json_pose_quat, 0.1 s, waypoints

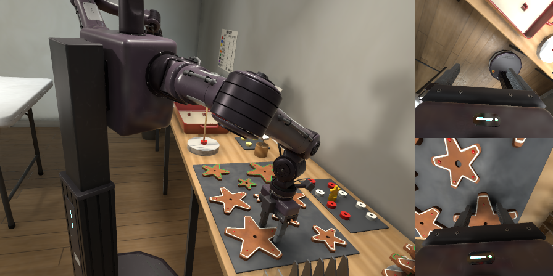R 211 -486 24, -5 2 -100, -32 -95 0, 57. L 384 402 255, 0 0 -100, 5 -100 0, 110. Base. Camera -368 -758 555, 66 64 -40, 72 -68 10
{"right": {"position": [0.211, -0.486, 0.024], "rotation": [0.004, -0.986, 0.162, 0.027], "gripper": 0.057}, "left": {"position": [0.384, 0.402, 0.255], "rotation": [0.001, -1.000, -0.023, 0.001], "gripper": 0.110}, "base": [0.000, 0.000, 0.000]}

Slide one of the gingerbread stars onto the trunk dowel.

{"right": {"position": [0.212, -0.486, 0.018], "rotation": [0.004, -0.986, 0.162, 0.026]}}
